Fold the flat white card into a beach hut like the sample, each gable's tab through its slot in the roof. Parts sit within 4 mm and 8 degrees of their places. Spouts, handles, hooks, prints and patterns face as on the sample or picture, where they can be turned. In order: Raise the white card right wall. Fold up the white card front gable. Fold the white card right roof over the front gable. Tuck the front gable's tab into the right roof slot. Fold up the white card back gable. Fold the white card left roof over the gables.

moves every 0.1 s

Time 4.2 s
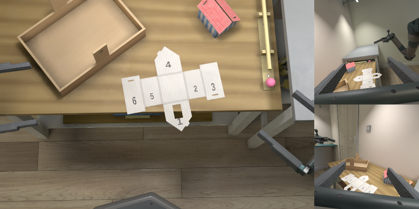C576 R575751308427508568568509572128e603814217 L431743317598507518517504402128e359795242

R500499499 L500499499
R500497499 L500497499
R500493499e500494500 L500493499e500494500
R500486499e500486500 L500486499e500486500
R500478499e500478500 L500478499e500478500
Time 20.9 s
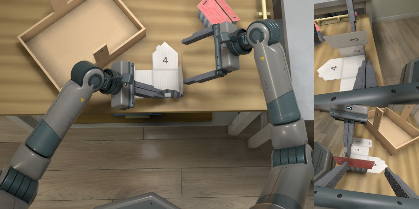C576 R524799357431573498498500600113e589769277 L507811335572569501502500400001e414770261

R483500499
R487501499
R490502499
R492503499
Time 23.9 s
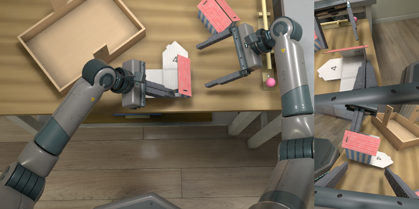C576 R537807357424564486481500598113e592765281 L515808334572570501502499400001e419769264

R529523499500493499500 L527484498
R525522499500494499500 L525485497500501500500
R517517499 L519489497
R510512499500497499500 L513491498
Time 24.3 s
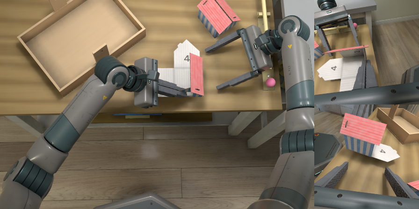C576 R546815357426564480474500597113e593761285 L524803334572570500501499400001e424767266

R498506498
R487502498e490505502
R479500498e488508499
R477499497e488509498 L500500499
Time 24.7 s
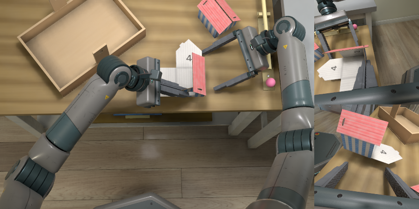C576 R543816356426564479473500596113e591762286 L525802334572570500501499400001e425767267

R482498496e492506498 L500503499
R489499494 L500509499
R495499491 L500516499
R498499488 L500521499
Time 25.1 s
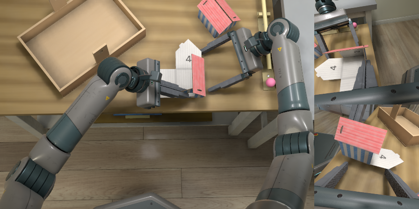C576 R540816355426565480474500596114e590764284 L525806334572570500501499400001e425767266

R499499486 L500521499e507505494
R499499485 L500518499
R500499483 L500511499
R500499482
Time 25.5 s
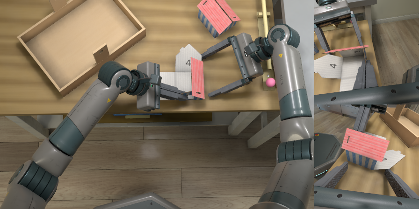C576 R540816351426565480474500597114e592766280 L525811334572570500501499400001e427769264

R500498483 L500501500
R499499485500500500500
R496499489500503500500
R493500492500506500500
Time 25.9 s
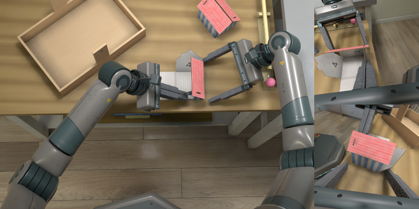C576 R539816347426565481476500597113e594768275 L525811334572570500501499400001e427769264

R490499495499510500500
R488500496499514500500
R487500497499515500500
R488500498499514500500
